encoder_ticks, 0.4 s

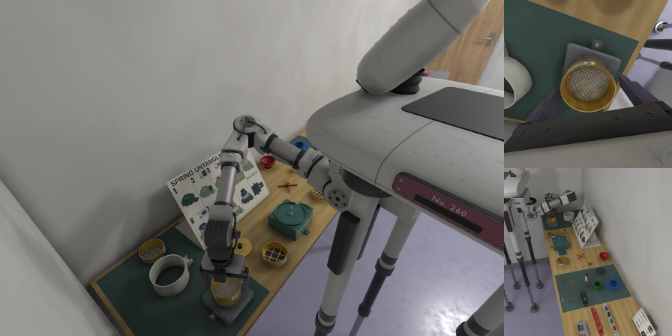R joints -13 106 -103 128 -85 70 3, 339 368 93, 0 1 -100, -71 -71 0, 110. Torso joints 643. Base. Camera -68 524 814, 68 -45 -57, -57 -82 -4
1895,3251,880,3501,1081,2846,2088,110,643,0,0,2048

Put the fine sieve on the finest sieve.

1936,3275,946,3456,1153,2892,1934,110,643,0,0,2048
